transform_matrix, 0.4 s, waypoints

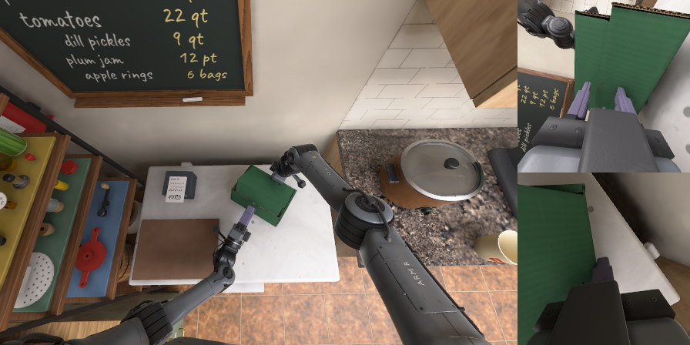R 552 -23 932, 10 23 -97, 93 -37 1, 0. L 387 60 964, 93 -36 12, 11 -3 -99, 47. Base. Camera 215 7 1828, 36 4 -93, 12 -99 0
right matrix: 0.351 0.930 0.104 0.552 0.901 -0.366 0.233 -0.023 0.255 0.012 -0.967 0.932; gripper: 0.000
left matrix: -0.361 0.113 0.925 0.387 -0.932 -0.031 -0.360 0.060 -0.012 -0.993 0.117 0.964; gripper: 0.047
base: 0.000 0.000 0.000

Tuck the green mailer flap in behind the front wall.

right matrix: 0.350 0.932 0.096 0.547 0.900 -0.363 0.241 -0.017 0.260 0.002 -0.966 0.930
left matrix: -0.362 0.133 0.923 0.376 -0.932 -0.047 -0.359 0.063 -0.004 -0.990 0.141 1.002; gripper: 0.037
